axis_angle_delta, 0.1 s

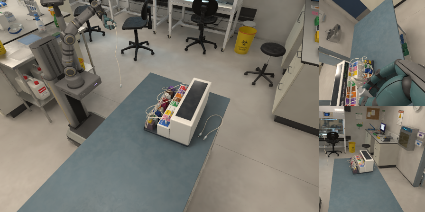R 398 252 1387, 97 20 -11, 9 -78 -62, 8, tips 13 28 104, 20 49 106, 5 49 105. Base. Camera 1357 -782 1977, -34 60 -72, 87 49 -1

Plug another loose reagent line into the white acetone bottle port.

position: 0.9 0.3 -6.8; rotation: -0.05 0.77 -0.64 0.8; gripper: 0.0; thumb: 0.1 1.6 -0.5; index: -0.2 -0.8 -0.3; middle: 0.0 -0.8 -0.4
base: 0.0 0.0 0.0
